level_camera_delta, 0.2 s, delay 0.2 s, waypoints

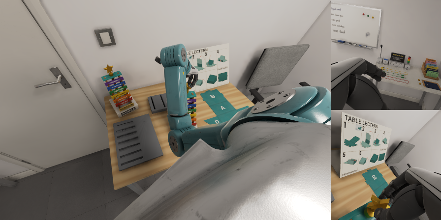R 101 397 468, 1 100 3, 78 -3 62, 13, tips 15 32 124, 21 60 126, 4 61 126. L -593 135 -139, -61 64 46, 63 4 77, 96, tips 15 12 123, 21 -106 124, 4 -106 125. Base. Head -42 51. Camera 1480, 0 77 63, 100 0 0

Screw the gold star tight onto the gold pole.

R500499500500500500539t500481500i500520499m500520500 L500500500500500500500 B500500500
